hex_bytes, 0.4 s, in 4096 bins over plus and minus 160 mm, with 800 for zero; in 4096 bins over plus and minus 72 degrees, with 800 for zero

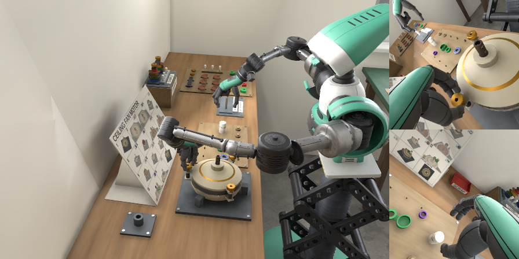R 163 775 1489, 0 100 -1, -100 0 9, 56, tips 15 11 124, 24 82 125, 7 82 126, -10 40 66, -21 39 60. L 2 821 1106, 0 100 -1, -49 -1 -87, 22, tips 15 -27 124, 24 -65 125, 6 -64 126, -10 -40 66, -21 -39 59. Base. Camera 926, 2 52 85, 100 -3 0

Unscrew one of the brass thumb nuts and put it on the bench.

8008008008008008006A780080080080080080080080080080080080080080080080F8018077F6804300F558177587C67F486D7E18008507CE8017FF7BF8148007D2800800800
